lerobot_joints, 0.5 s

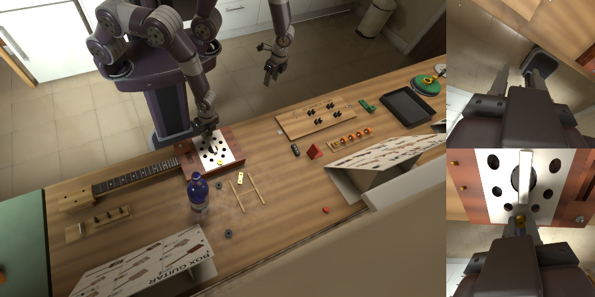R joints -43 36 37 87 1 20 29, 341 76 74, 0 1 -100, 23 -97 -1, 23. L joints 51 9 36 111 -1 26 -31, 249 428 189, -1 -1 -100, 34 -94 0, 48. Torso joints 733. Base. Camera 886 -131 948, -44 24 -86, 40 91 5
{"right_j1.pos": -43.0, "right_j2.pos": 36.2, "right_j3.pos": 36.7, "right_j4.pos": 86.5, "right_j5.pos": 0.8, "right_j6.pos": 20.3, "right_j7.pos": 28.9, "right_grip.pos": 24, "left_j1.pos": 51.3, "left_j2.pos": 8.6, "left_j3.pos": 35.5, "left_j4.pos": 110.6, "left_j5.pos": -0.7, "left_j6.pos": 26.0, "left_j7.pos": -30.9, "left_grip.pos": 51, "t1.pos": 733.4, "forward.pos": 0.0, "left.pos": 0.0, "turn_left.pos": 0.0}

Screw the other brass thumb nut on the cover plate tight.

{"right_j1.pos": -42.8, "right_j2.pos": 36.3, "right_j3.pos": 36.5, "right_j4.pos": 86.6, "right_j5.pos": 1.0, "right_j6.pos": 20.5, "right_j7.pos": 93.5, "right_grip.pos": 0, "left_j1.pos": 51.3, "left_j2.pos": 8.6, "left_j3.pos": 35.5, "left_j4.pos": 110.6, "left_j5.pos": -0.8, "left_j6.pos": 26.0, "left_j7.pos": -30.9, "left_grip.pos": 51, "t1.pos": 733.4, "forward.pos": 0.0, "left.pos": -0.1, "turn_left.pos": 0.0}
